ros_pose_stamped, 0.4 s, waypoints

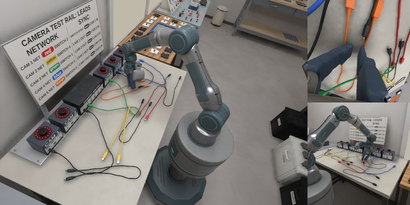R 441 -328 20, -16 31 -94, -44 83 35, 16. Base. Camera 483 512 842, -16 -65 -74, -98 5 17
pose: {position: {x: 0.4412, y: -0.3278, z: 0.0204}, orientation: {x: 0.236, y: -0.955, z: -0.173, w: 0.040}}
gripper: {position: 0.0163}
base: {forward: 0.0000, left: 0.0000, turn_left: 0.000}

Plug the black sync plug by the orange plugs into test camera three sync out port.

pose: {position: {x: 0.4401, y: -0.3261, z: 0.0127}, orientation: {x: 0.236, y: -0.955, z: -0.173, w: 0.040}}
base: {forward: 0.0001, left: -0.0001, turn_left: 0.000}
